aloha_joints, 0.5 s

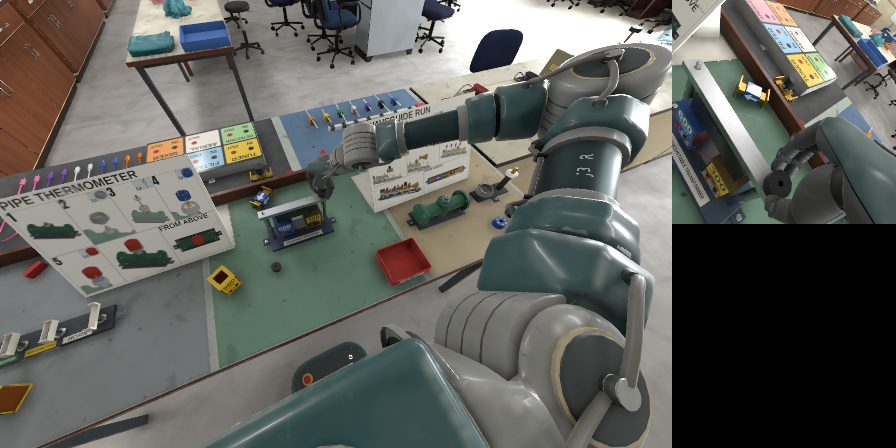R joints 109 59 -129 117 -122 36 -129, 518 -168 169, 0 0 -100, 91 42 0, 22, tips 14 26 125, 24 62 125, 6 64 126, -10 43 56, -22 42 51. Torso joints 797. Base. Head -24 57. Camera 117 -33 655, 49 -22 -84, -41 -91 0
[1.906, 1.029, -2.254, 2.041, -2.135, 0.636, -2.257, 0.23, 0.014, 0.026, 0.125, 0.024, 0.062, 0.125, 0.006, 0.064, 0.126, -0.010, 0.043, 0.056, -0.022, 0.042, 0.051, 0.797, 0.000, 0.000, 0.000, -0.420, 1.000]

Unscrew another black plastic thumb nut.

[1.690, 0.904, -1.992, 2.105, -2.354, 1.293, -1.405, 0.37, 0.015, 0.018, 0.125, 0.023, 0.072, 0.126, 0.006, 0.072, 0.126, -0.010, 0.042, 0.058, -0.022, 0.041, 0.051, 0.798, 0.000, 0.000, 0.000, -0.419, 1.000]
